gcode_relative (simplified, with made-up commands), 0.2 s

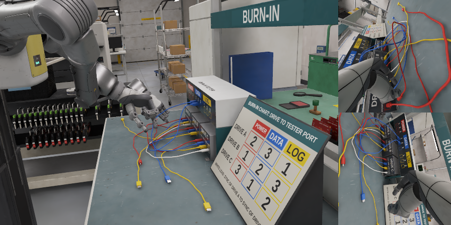R 513 -261 207, 35 -46 -82, 80 60 0, 15, tips 15 28 134, 17 72 136, 7 47 80, -11 44 71. L 626 267 56, 55 17 -82, -30 95 0, 6, tips 16 -35 134, 17 -66 135, 7 -47 80, -11 -43 71. Base. Camera 458 -1206 523, 12 95 -28, 99 -15 -7

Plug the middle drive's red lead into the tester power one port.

T2 G91 G1 X4.9 Y2.1 Z-15.3 A0.0 B0.0 C0.0 S5.8
